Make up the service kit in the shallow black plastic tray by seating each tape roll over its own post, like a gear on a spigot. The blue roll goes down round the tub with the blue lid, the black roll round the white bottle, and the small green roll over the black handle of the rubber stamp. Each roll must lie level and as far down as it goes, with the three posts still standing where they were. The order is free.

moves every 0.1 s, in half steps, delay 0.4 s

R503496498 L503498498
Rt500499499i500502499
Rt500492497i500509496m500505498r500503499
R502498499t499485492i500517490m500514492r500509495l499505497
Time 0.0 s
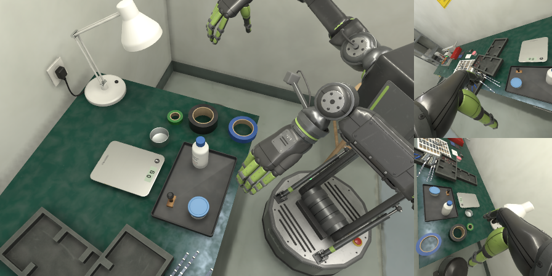C556 R522642439501600500411501455096t515488623i521606624m504606625r487607622l472604602e585634497 L536648330500600500590500544096t515512623i521394624m504394625r487393622l472396602e609613284

Rt500480487i500522484m500516488r500516490l499511492
Rt501483487i500517487m500515488r500517488l498518484
Rt499490491i500510490m500509492l499514487
Rt500495495i500505495m500508494r500507494
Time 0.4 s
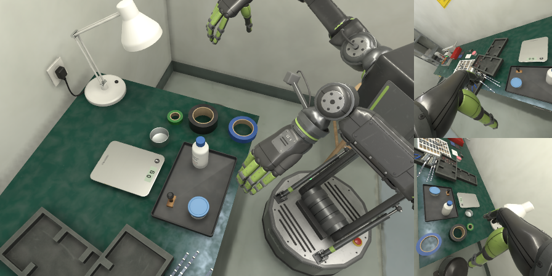C556 R522642439501600500411501455096t515481620i521611622m504612623r487610620l472605602e585634497 L536649330500600500590500544096t515512623i521394624m504394625r487393622l472396602e609613284

Rt500498497r500506495l499504495
Rt501501500i500498501m500501500r500502498l500501499
R505506497500496500500t500505505i500493505m500496504r500494504l502495505e506500503 L512498493
R510522494500490500500t500505505i500494505r500494505e525496511 L528498481
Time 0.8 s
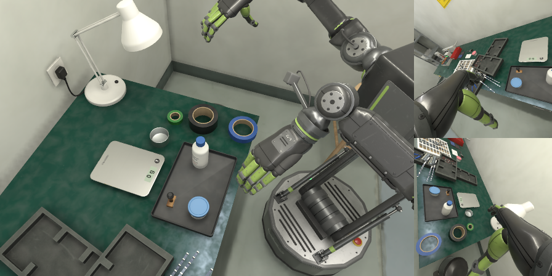C556 R522642439501600500411501455096t514464608i521629608m504627610r487627608l470622587e585634497 L536649330500600500590500544096t515512623i521394624m504394625r487393622l472396602e610613284

R516544488501482502500t500504504i500495504m500495504r500495504e546480515 L550496463
R523564484501474502500t500503502i500496503m500495503r500497502 L572498449
R527576482498470501500t500503502 L576498444
R526582480498468501500t500503502m500498502r500499501 L570498450
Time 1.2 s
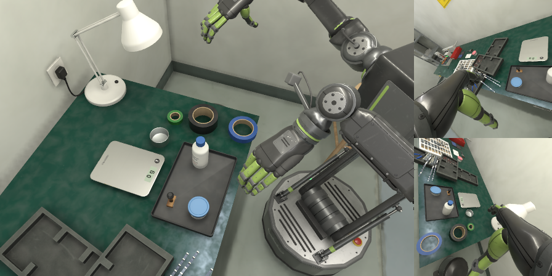C556 R522646438501600500413501450096t515468611i521624612m504626613r487624610l471618591e587634498 L539649328500600500590500544096t515512623i521394624m504394625r487393622l472396602e611613282

R524588481500466500500t500501500m500500501 L552498462
R522588482500466500500t500506503i500496502m500498501e518492503 L534498475
R522586482500466500500t500501500i500500501m500499500e510490501 L520498486
R526586480500466500500t501499500i500501500m501500500e497502499 L513498490
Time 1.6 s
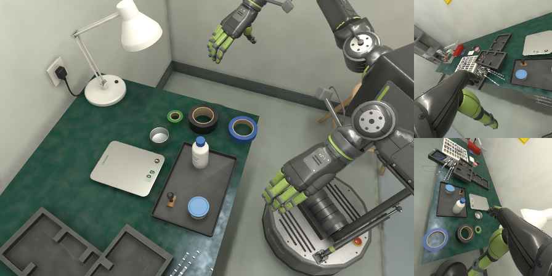C556 R528663434500600500427500431096t515472614i521621614m504622616r487622612l472618591e598630501 L554649316500600500590500544096t515512623i521394624m504394625r487393622l472396602e624614269

R527586479500466500500m500501500
R526586480500466500500
R526586480500466500500
R526586480501466502500
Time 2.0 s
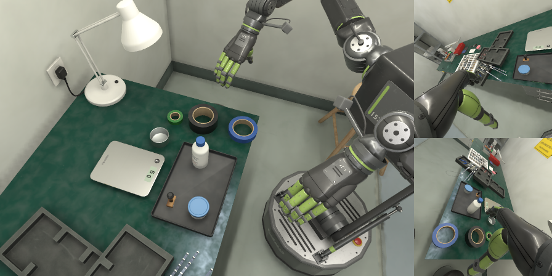C556 R532680431501600500445501417096t515474615i521620615m504621616r487622612l472618591e600629502 L558649314500600500590500544096t515512623i521394624m504394625r487393622l472396602e628615266

R526586480501466502500
R526586480500466500500
R522578482500468500500
R519564484501472502500
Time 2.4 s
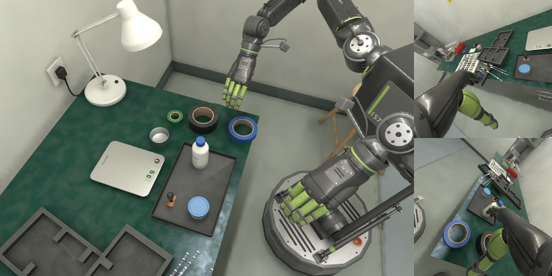C556 R537700426500600500468500405096t515472614i521621615m504621616r487622612l472618591e595633501 L558648314500600500590500544096t515512623i521394624m504394625r487393622l472396602e629615265

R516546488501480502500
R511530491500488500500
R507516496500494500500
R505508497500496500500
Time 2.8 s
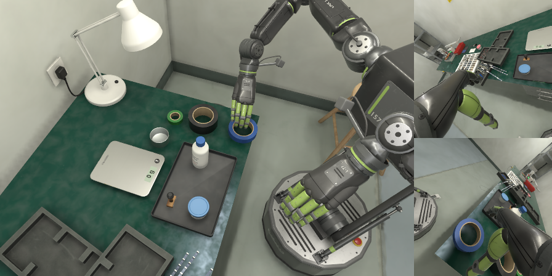C556 R542717423500600500492500400096t515472614i521621615m504621616r487622612l472618591e587639499 L558649314500600500590500544096t515512623i521394624m504394625r487393622l472396602e629615265

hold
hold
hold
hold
